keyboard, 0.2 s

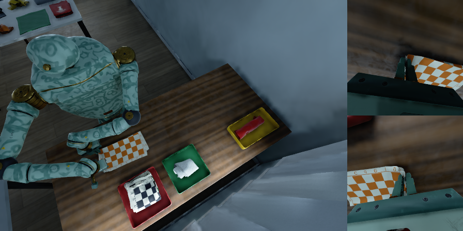R -415 959 101, -2 100 9, -87 3 -49, 8. L -470 960 201, 6 100 -7, 86 -2 50, 4. Base. Camera 1005, 0 91 42, 100 0 0

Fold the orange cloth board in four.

R> d4 r13 w1 j1 x2 L> d3 r12 w2 k1 x1
